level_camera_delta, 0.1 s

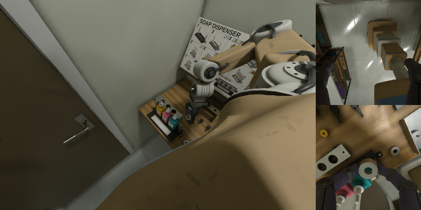R 171 568 310, -2 100 0, 7 0 -100, 27, tips 0 -22 146, 0 22 146. L -382 218 23, 12 98 -14, 77 0 64, 126, tips 0 75 146, 0 -74 147. Base. Head -40 55. Camera 1581, 0 82 57, 100 0 0

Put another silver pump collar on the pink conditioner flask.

R468471531500493499485t500513496i500481493 L500500500500500500500
